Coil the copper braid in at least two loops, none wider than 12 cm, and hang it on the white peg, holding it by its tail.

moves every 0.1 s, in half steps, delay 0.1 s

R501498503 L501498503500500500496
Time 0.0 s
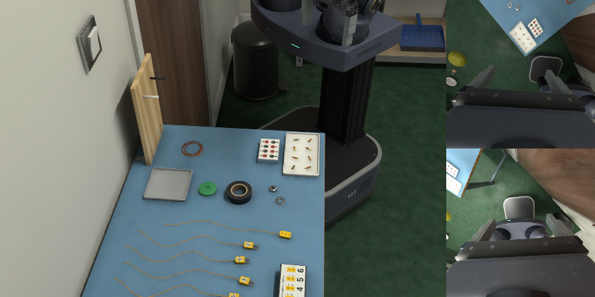C543 R491635611500600500441500581110e523592680 L548649503500600500441500580110e591601568

L491506504
L476518504500502500487
L457534504
L439550505500504500483
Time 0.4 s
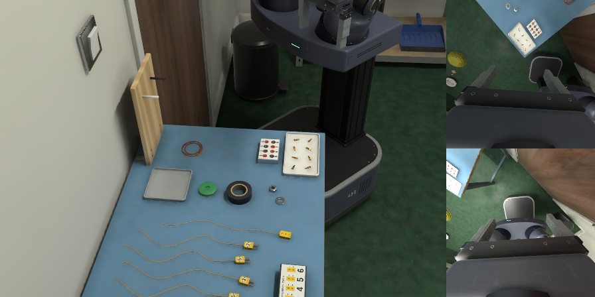C543 R491634611500600500441500581110e523592680 L543653503500600501441500581097e589602566

L426562506
L420566507499504502491
L419566506499504502500
L417568505499504502490
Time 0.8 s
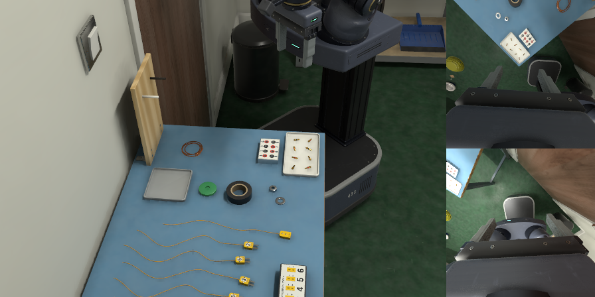C543 R491634611500600500441500581110e523592680 L529666504500600501443500582077e583604563

L417568505498504499500
L417568505498506499490
L420568505
L420568505499504502491
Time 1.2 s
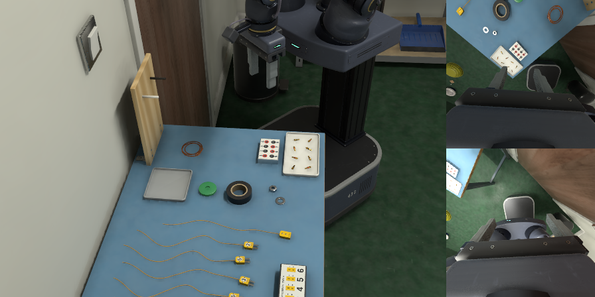C543 R491634611500600500441500581110e523592680 L511680504501600500446500584057e570611557

L419570506499504502500
L421570506499504502491
L426570506499504502500
L426572506499504502494
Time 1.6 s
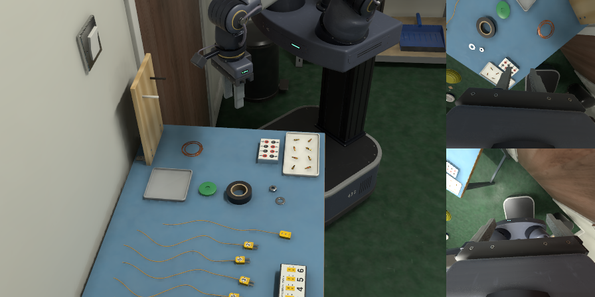C543 R491634611500600500441500581110e523592680 L494696505501600500449500586039e556621553

L431574505
L436576505500504500500
L449570504
L459564505
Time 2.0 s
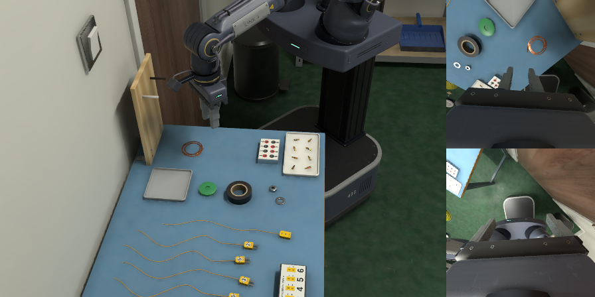C543 R491634611500600500441500581110e523592680 L479712506501600500451500587033e543635551

L475548503
L485536505499500502497
L493520503
hold
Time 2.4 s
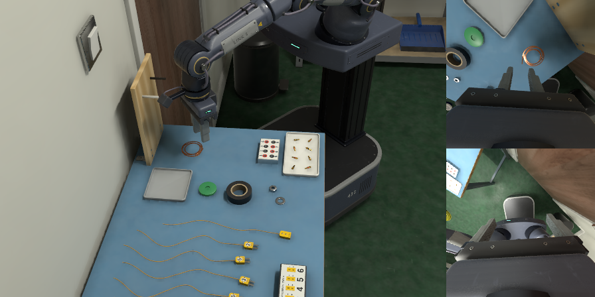C543 R491634611500600500441500581110e523592680 L474722506500600500451500587033e536645550

hold
hold
hold
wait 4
L502496504
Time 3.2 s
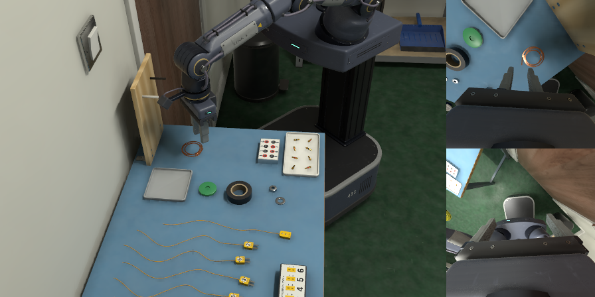C543 R491634611500600500441500581110e523592680 L474723506500600500451500587030e536645550

hold
hold
hold
L501516503500498500496
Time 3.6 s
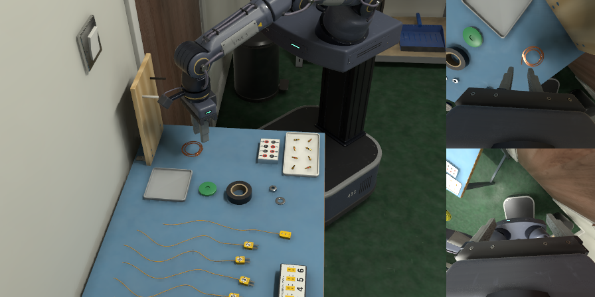C543 R491634611500600500441500581110e523592680 L474722506500600500451500587030e536645550

L500534504500498500491
L500548504500498500500
L498550503499498502490
L498542503
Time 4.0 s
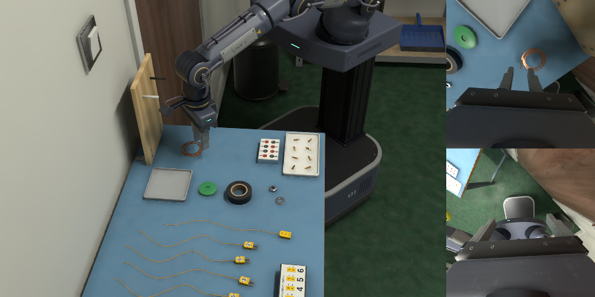C543 R491634611500600500441500581110e523592680 L473732507500600500450500586020e535649549

L501530503
L501514503
hold
hold
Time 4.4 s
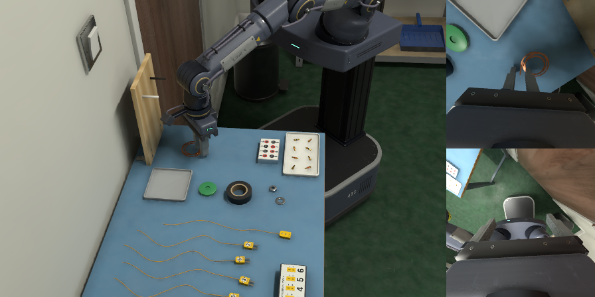C543 R491634611500600500441500581110e523592680 L473736507500600500450500586020e534651549

L502498501500500500480
hold
hold
hold
hold
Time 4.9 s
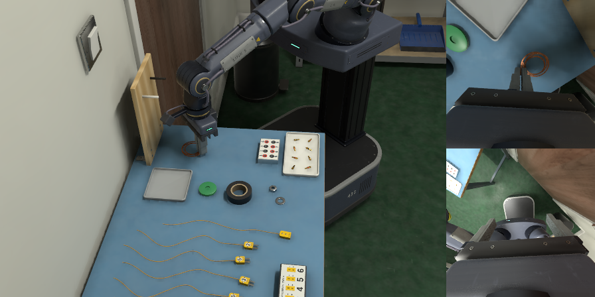C543 R491634611500600500441500581110e523592680 L473736507500600500450500586000e534651549

hold
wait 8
L499486502496510507500
L496472502491522515500
L490450501485536528500
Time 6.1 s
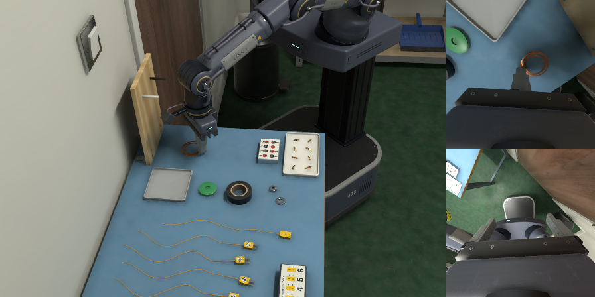C543 R490634611500600500441500581110e523592680 L473734507496600498454500589000e535650549

L486434501480550537500
L484412499476562544500
L479392499471570550500
L478378498470572552500
